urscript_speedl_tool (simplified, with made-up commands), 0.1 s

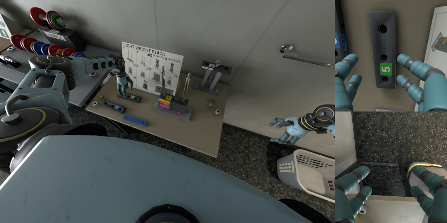R 546 553 152, 0 100 0, -27 0 -96, 64, tips 19 -40 131, 19 40 131, -19 40 131, -19 -41 131. L -286 642 494, -2 100 -8, 33 9 94, 58, tips 19 17 131, 19 -57 131, -19 -57 131, -19 17 131. Base. Camera 715, 0 90 44, 100 0 0

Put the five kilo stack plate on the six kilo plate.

right: speedl(in_tool([0.000, 0.000, 0.000, 0.00, 0.00, 0.00]), a=5)
right: rq_move(109)
right: set_thumb([0.000, 0.000, 0.000])
right: set_index([0.000, 0.000, 0.000])
right: set_middle([0.000, 0.000, 0.000])
right: set_ring([0.000, 0.000, 0.000])
left: speedl(in_tool([0.000, 0.000, 0.000, 0.00, 0.00, 0.00]), a=5)
left: rq_move(123)
left: set_thumb([0.000, 0.000, 0.000])
left: set_index([0.000, 0.000, 0.000])
left: set_middle([0.000, 0.000, 0.000])
left: set_ring([0.000, 0.000, 0.000])
set_base([0.000, 0.000, 0.00])
